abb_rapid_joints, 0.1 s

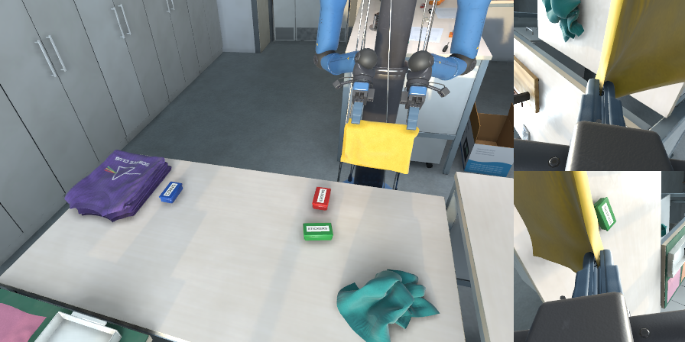R joints -37 -19 133 -26 -76 -56, 420 -82 1088, 72 0 -70, 70 0 72, 4. L joints -34 -20 134 -25 -75 -58, 420 95 1087, 72 0 -70, -70 0 -72, 2. Torso joints 839. Base. Camera 1473 -28 1713, -72 -30 -63, -33 94 -8
T_ROB_R: MoveAbsJ [-36.7,-18.6,132.8,-26.5,-76.2,-55.7], vmax, fine, tool0;
T_ROB_R: g_MoveTo 4.0;
T_ROB_L: MoveAbsJ [-33.9,-20.0,133.6,-24.6,-74.5,-58.1], vmax, fine, tool0;
T_ROB_L: g_MoveTo 2.4;
Set_torso [838.9];
Set_base [0.0,0.0,0.0];

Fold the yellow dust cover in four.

T_ROB_R: MoveAbsJ [-40.8,-20.0,135.5,-26.5,-81.8,-53.5], vmax, fine, tool0;
T_ROB_R: g_MoveTo 0.0;
T_ROB_L: MoveAbsJ [-35.8,-22.7,137.1,-23.8,-79.0,-57.0], vmax, fine, tool0;
T_ROB_L: g_MoveTo 5.0;
Set_base [-0.2,0.2,0.0];
